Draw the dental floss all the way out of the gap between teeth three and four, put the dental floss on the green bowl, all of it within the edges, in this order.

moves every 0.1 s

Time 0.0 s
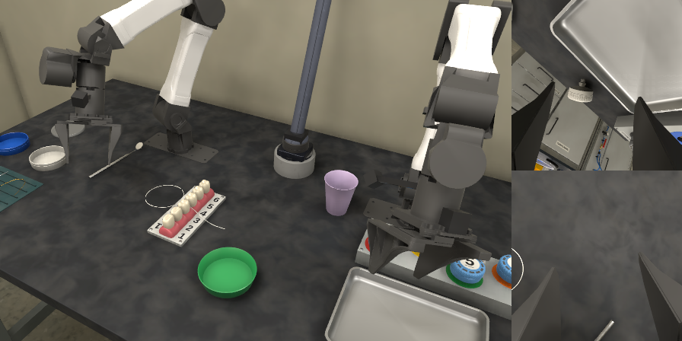C535 R415621423495586449409475467075 L550621352480590461594528518075

hold
R501499499500496501500
R503498498500491503496
R508498497501480506500
R514498496501467511496
R519497495502455515500
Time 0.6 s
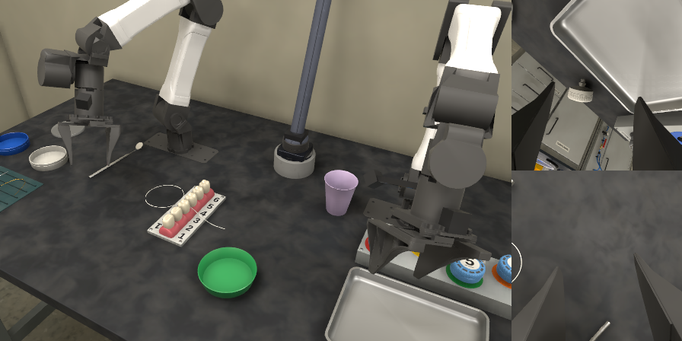C535 R416622423497587450414472458067 L550621352480590461594528518075

R523497495501445519497
R527498496501439521500
R528501499500436522496
R528502501500435522500
R526504502499435522497
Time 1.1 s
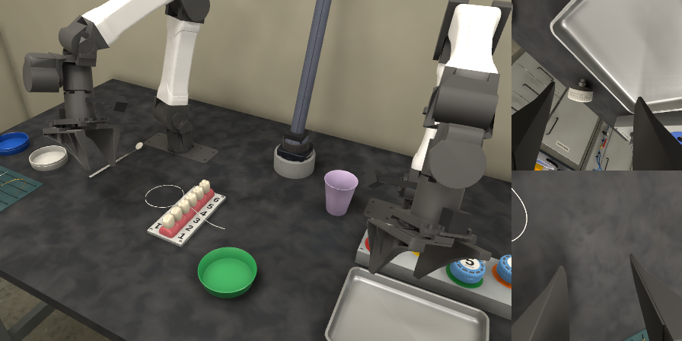C535 R423623421506588453463459417060 L550621352480590461594528518075

R525505503499435522500
R523506503498435522496
R521507504498436522500
R518508505498436522497
R516509505497436522500
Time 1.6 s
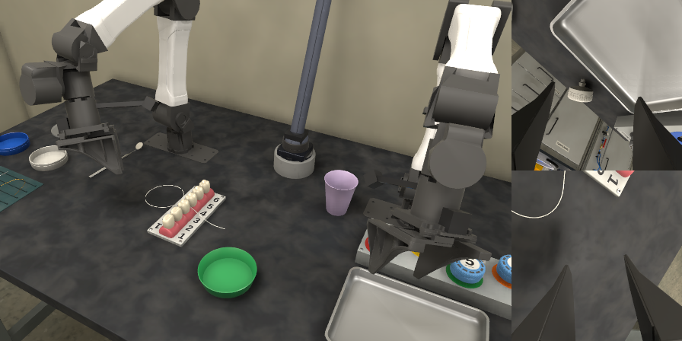C535 R432624420517590459537455418050 L550621352480590461594528518075

R514510505496436522496
R514511504495436521500
R513511503494436520497
R513512503494436519500
R512513502493436518496
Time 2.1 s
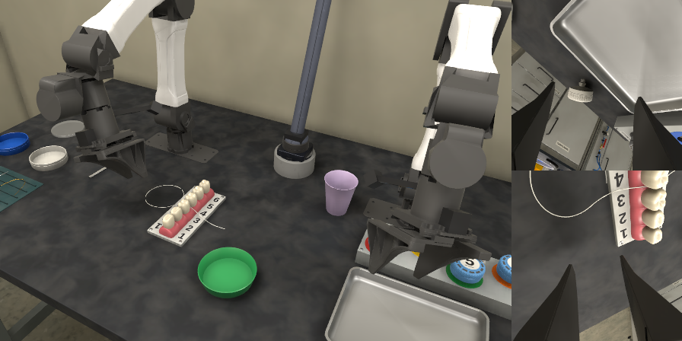C535 R440628420525591468588465469043 L550621352480590461594528518075

R512514503493435517500
R512517504492435516497
R512520504492435516500
R512523504492435515497
R512524503491436515500
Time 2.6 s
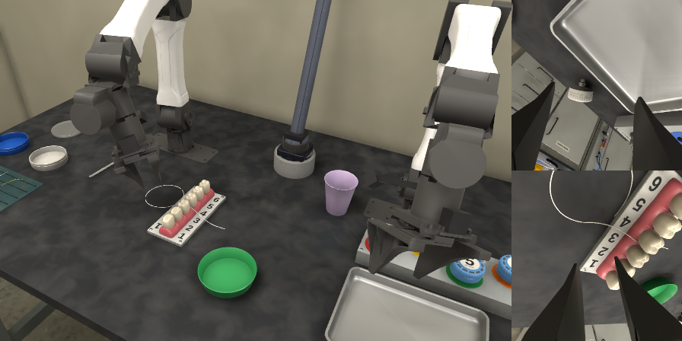C535 R447632421530593477590481540033 L550621352480590461594528518075

R511521497488438514500
R508515492486445512500
R504510490487455510500
R501505490489468508500
hold
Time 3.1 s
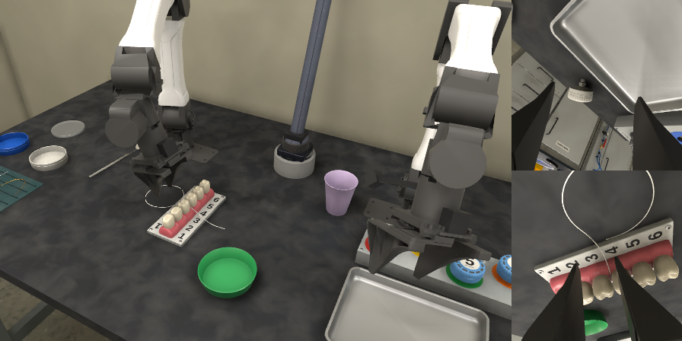C535 R452637421531594485553496585033 L550621352480590461594528518075

hold
hold
hold
R500503498497498502500
R504506498498501502500
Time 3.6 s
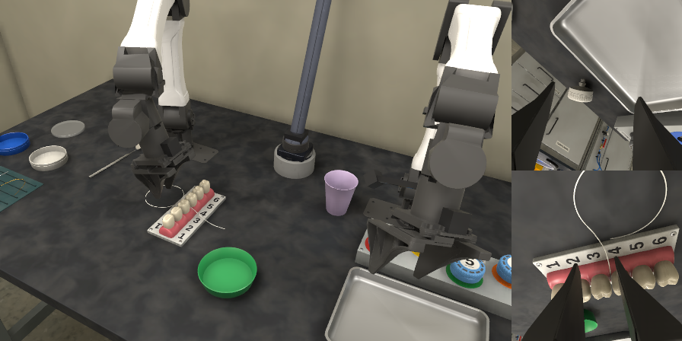C535 R452637420531594485546499589033 L550621352480590461594528518075

R509512498
R514517497
R515521496499502502500
R513523495500502502500
R509523493
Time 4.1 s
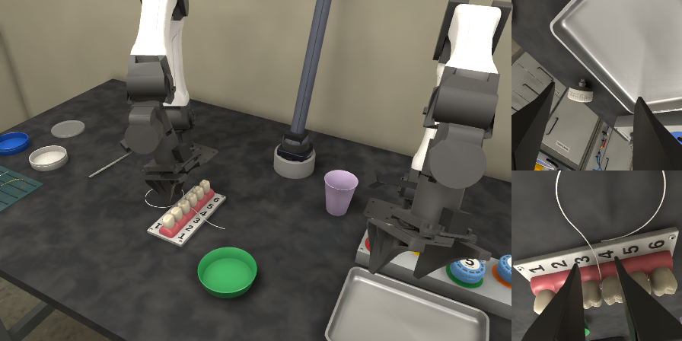C535 R457642420531594485544499590033 L550621352480590461594528518075

R505522494
R502517496
R501513497499502502500
hold
hold
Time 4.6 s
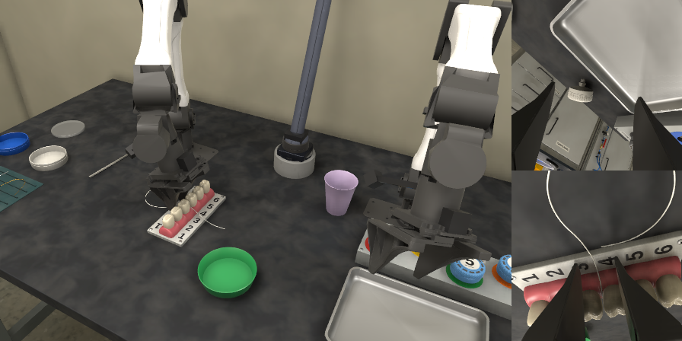C535 R459645419530594486545499589033 L550621352480590461594528518075

R500511498499501502467
hold
hold
hold
R500510504
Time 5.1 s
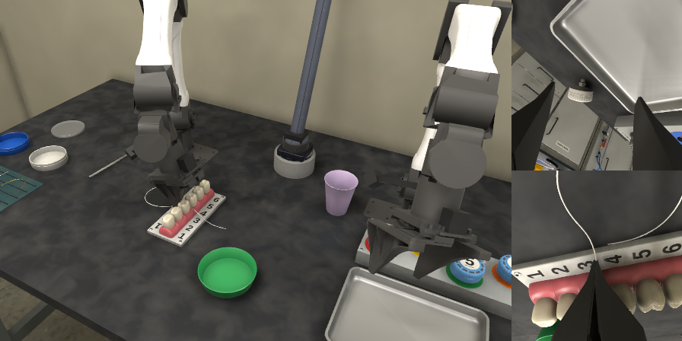C535 R459645417529594483545502589000 L550621352480590461594528518075

R497505508503500500500
R493498511
R487489512502500500500
R482480514501500500500
R474477520500502502500
R470478524499504503500
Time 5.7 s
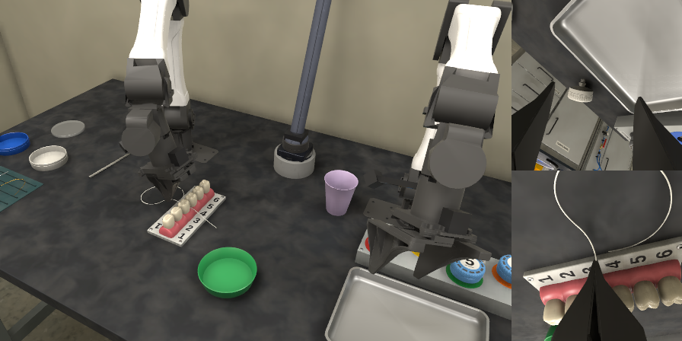C535 R453642421528594483549502587000 L550621352480590461594528518075

R466481526498507506500
R462487530498510508500
R460492533499512509500
R459494535499514510500
R460493532499514511500
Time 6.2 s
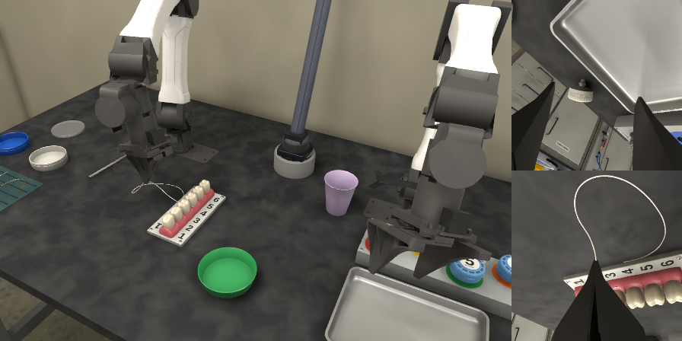C535 R439636428518594472562511578000 L550621352480590461594528518075

R463493529499513510500
R470495525500509509500
R478499520501506507500
R487502516502503505500
R493503513
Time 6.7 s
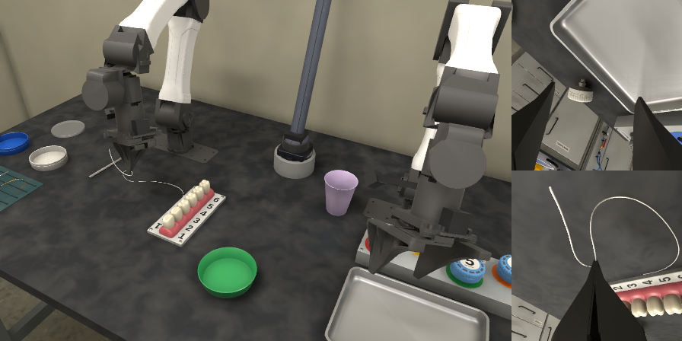C535 R430633432507594467570519569000 L550621352480590461594528518075

hold
hold
hold
hold
hold
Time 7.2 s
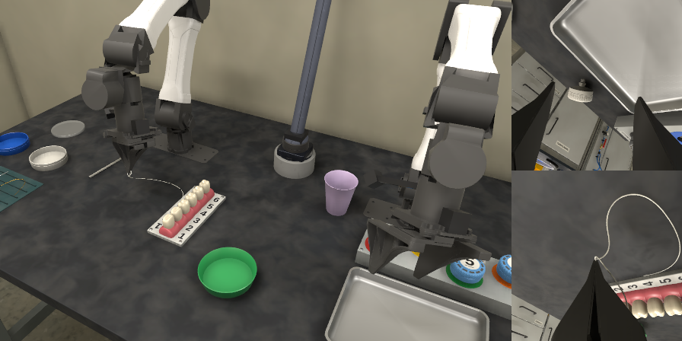C535 R430633433506594467569520569000 L550621352480590461594528518075

hold
hold
hold
hold
hold
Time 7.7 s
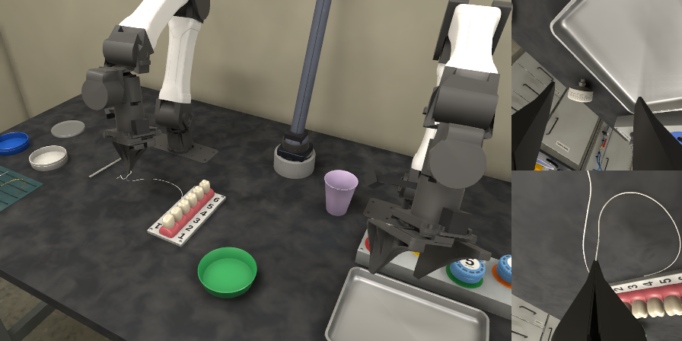C535 R430633433506594467569520569000 L550621352480590461594528518075

hold
hold
hold
hold
hold
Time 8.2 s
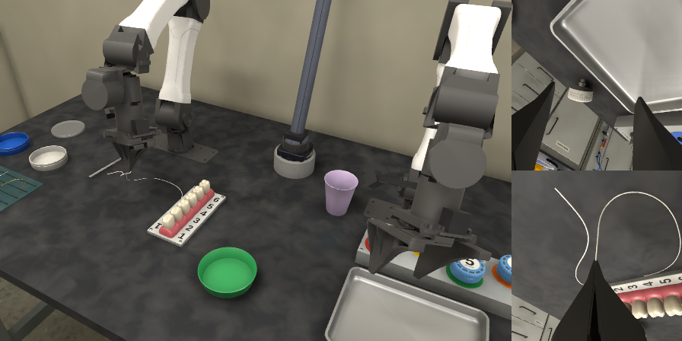C535 R430633433506594467569520569000 L550621352480590461594528518075

hold
hold
hold
hold
hold
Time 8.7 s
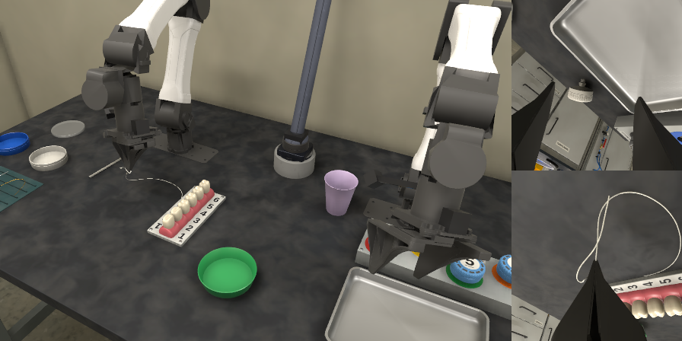C535 R430633433506594467569520569000 L550621352480590461594528518075

hold
hold
hold
hold
hold
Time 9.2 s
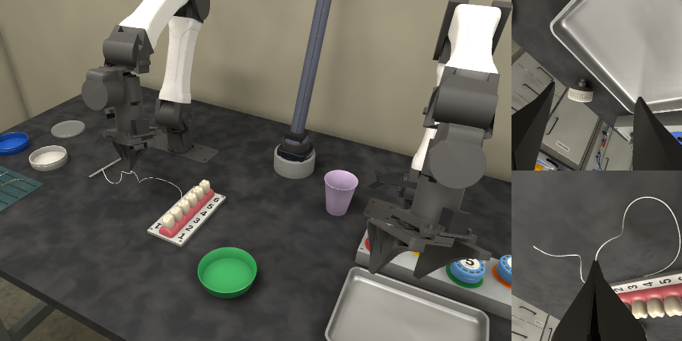C535 R430633433506594467569520569000 L550621352480590461594528518075

hold
R498501508
R500493504501500501500
R501483500499500502500
R504471497498500502500
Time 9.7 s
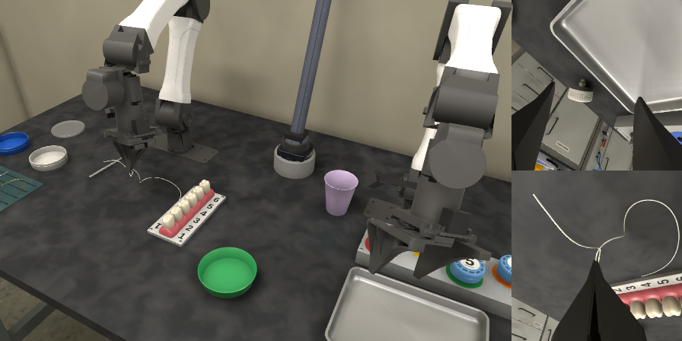C535 R430633433507594468569519570000 L550621352480590461594528518075

R505458494496501502500
R507446492
R509439495497502501500
R511436497
R513434499501502499500
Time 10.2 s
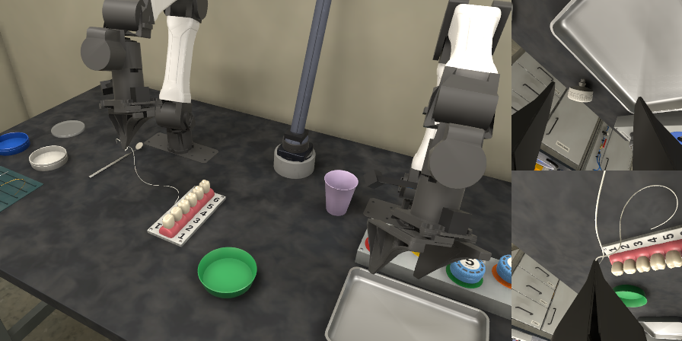C535 R433612427505591459567527569000 L550621352480590461594528518075

R515435499501502499500
R517437498500501498500
R520439497498500498500
R522440493494498498500
R526442486491497498500
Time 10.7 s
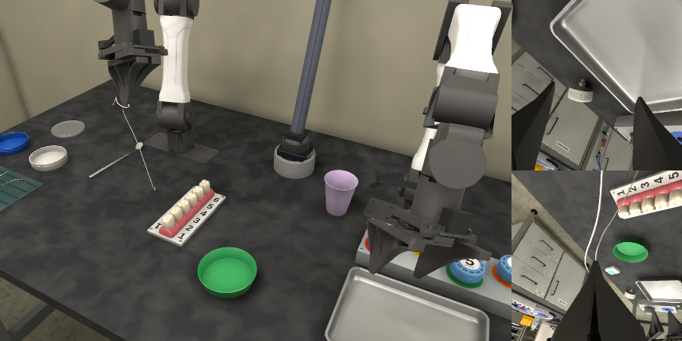C535 R440586421509586449565534568000 L550621352480590461594528518075

R530446479489496498500
R535453470489496498500
R539462461490496498500
R543473453493496499500
R545482447495496500500
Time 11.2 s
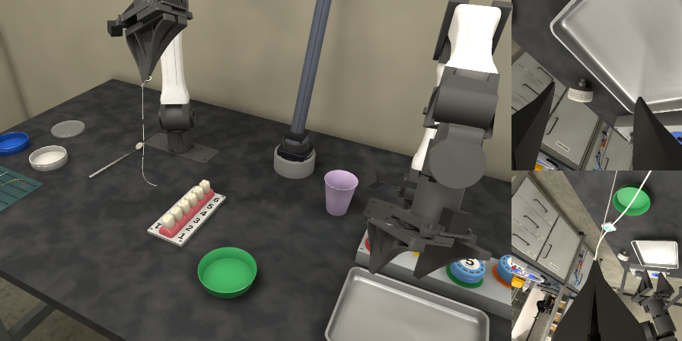C535 R455570409518578440557542571000 L550621352480590461594528518075

R547489441496497501500
R548493439495498501500
R548496439494499500500
R548499440493499500500
R549501441492500499500
